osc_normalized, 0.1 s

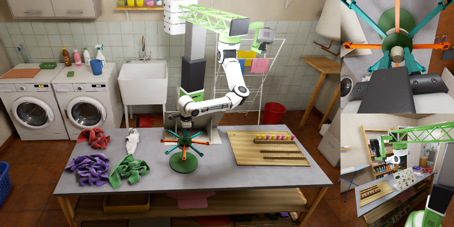R 610 -476 233, 1 0 -100, 94 -34 0, 33. Base. Camera 1477 -1005 1074, -74 37 -56, 44 90 0

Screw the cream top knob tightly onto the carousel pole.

[0.002, 0.000, -0.001, 0.000, 0.000, 0.000, 0.56, 0.000, 0.000, 0.000]
